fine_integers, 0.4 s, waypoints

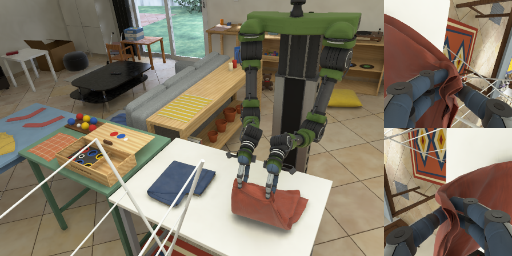R 775 30 1001, 61 10 -78, -77 -12 -62, 0, tips 0 -6 146, 12 10 148, -12 11 148. L 780 153 1003, 67 7 -74, 74 8 67, 0, tips 0 8 145, 12 -8 147, -12 -6 147. Base. Camera 1606 420 1852, -69 -50 -52, -54 84 -9
77484,2976,100139,-19540,16697,-5793,0,0,-565,14554,1151,991,14783,-1151,1054,14755,78039,15289,100343,17021,19011,7361,0,0,771,14509,1152,-756,14684,-1152,-627,14746,0,0,0

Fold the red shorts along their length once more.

72767,2901,101639,-19705,16736,-5698,89,0,2578,12475,1152,-1695,13329,-1152,-1536,13368,73323,15214,101843,17048,19172,7261,0,0,-2202,12594,1152,1683,13353,-1152,2004,13335,11,0,0
